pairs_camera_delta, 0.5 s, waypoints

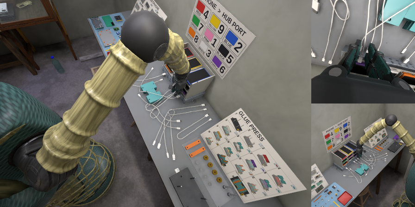R 139 -81 1030, -2 45 89, -45 -80 39, 21. Base. Camera 943, 10 -48 -87

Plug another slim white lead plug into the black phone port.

position x=-20 y=+29 z=-58 rotation rx=-1.3 ry=+1.2 rz=+6.2 | base forward=+0 left=+0 turn_left=+0.0
